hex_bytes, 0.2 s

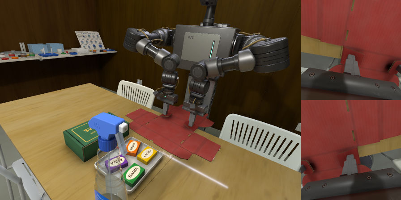R 117 429 778, 0 100 0, -77 0 64, 0. L 242 430 675, 0 100 0, -77 0 64, 0. Base. Camera 457, 3 42 91, 100 -7 0

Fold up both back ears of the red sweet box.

81390A742800800800FF8811700745800800800FD4800800800
